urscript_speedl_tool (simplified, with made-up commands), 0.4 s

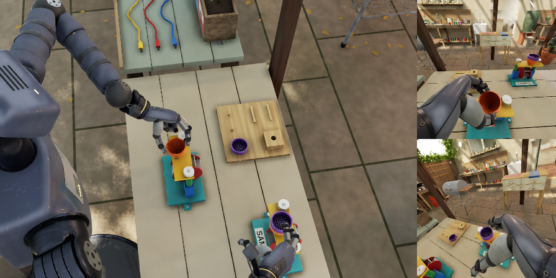R 164 1100 393, -25 64 72, 94 0 33, 96, tips 15 -12 123, 21 106 124, 4 106 125, -13 107 122, -28 104 102. L -69 1182 693, 26 81 -53, -91 3 -41, 50, tips 14 -14 124, 24 -80 125, 6 -79 125, -10 -43 56, -22 -42 51. Base. Camera 1403, 2 86 52, 100 -2 0

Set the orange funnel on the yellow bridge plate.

right: speedl(in_tool([0.000, 0.000, 0.000, 0.00, 0.00, 0.00]), a=5)
right: rq_move(0)
right: set_thumb([0.000, 0.000, 0.000])
right: set_index([0.000, 0.000, 0.000])
right: set_middle([0.000, 0.000, 0.000])
right: set_ring([0.000, 0.000, 0.000])
right: set_little([0.000, 0.000, 0.000])
left: speedl(in_tool([-0.011, 0.002, 0.010, 0.00, 0.00, 0.00]), a=5)
left: rq_move(160)
left: set_thumb([0.000, 0.000, 0.000])
left: set_index([0.000, 0.000, 0.000])
left: set_middle([0.000, 0.000, 0.000])
left: set_ring([0.000, 0.000, 0.000])
left: set_little([0.000, 0.000, 0.000])
set_base([0.000, 0.000, 0.000])
